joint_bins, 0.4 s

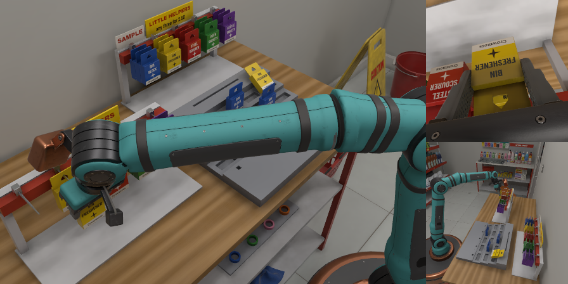R joints -30 9 87 -19 69 54, 747 313 181, 38 -13 -92, 34 94 0, 57. Camera 313 716 854, 28 -68 -68, -91 -40 2

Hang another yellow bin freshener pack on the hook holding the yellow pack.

128 128 128 128 128 128 127
